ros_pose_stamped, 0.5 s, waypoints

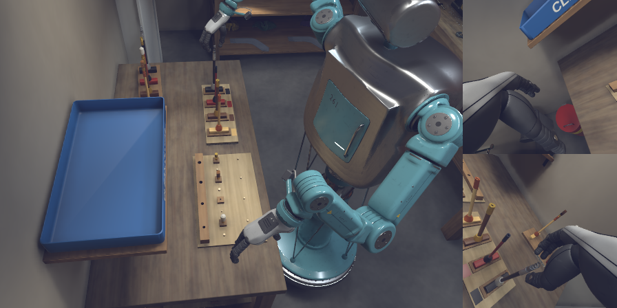R 277 -601 256, -2 -2 -100, 100 6 -2, 39, tips 15 23 125, 24 76 124, 6 79 125. L 537 247 292, 0 0 -100, -100 0 0, 96, tips 15 12 123, 21 -106 124, 4 -106 125. Base. Camera 782 552 1104, -30 -56 -77, -90 43 4
right_pose: {position: {x: 0.2766, y: -0.6012, z: 0.2562}, orientation: {x: -0.684, y: -0.729, z: 0.014, w: 0.001}}
right_gripper: {position: 0.0391}
right_thumb: {thumb_x: 0.0147, thumb_y: 0.0233, thumb_z: 0.1246}
right_index: {index_x: 0.0239, index_y: 0.0762, index_z: 0.1240}
right_middle: {middle_x: 0.0063, middle_y: 0.0785, middle_z: 0.1246}
left_pose: {position: {x: 0.5369, y: 0.2467, z: 0.2921}, orientation: {x: 0.707, y: -0.707, z: -0.002, w: 0.000}}
left_gripper: {position: 0.0960}
left_thumb: {thumb_x: 0.0152, thumb_y: 0.0120, thumb_z: 0.1231}
left_index: {index_x: 0.0212, index_y: -0.1057, index_z: 0.1242}
left_middle: {middle_x: 0.0041, middle_y: -0.1062, middle_z: 0.1253}
base: {forward: 0.0000, left: 0.0000, turn_left: 0.000}

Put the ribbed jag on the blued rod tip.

right_pose: {position: {x: 0.3070, y: -0.5217, z: 0.2763}, orientation: {x: -0.671, y: -0.742, z: 0.011, w: 0.001}}
right_gripper: {position: 0.0356}
right_thumb: {thumb_x: 0.0147, thumb_y: 0.0218, thumb_z: 0.1246}
right_index: {index_x: 0.0236, index_y: 0.0720, index_z: 0.1254}
right_middle: {middle_x: 0.0063, middle_y: 0.0730, middle_z: 0.1256}
left_pose: {position: {x: 0.5366, y: 0.2471, z: 0.2922}, orientation: {x: 0.707, y: -0.707, z: -0.002, w: 0.000}}
base: {forward: -0.0002, left: -0.0001, turn_left: 0.000}
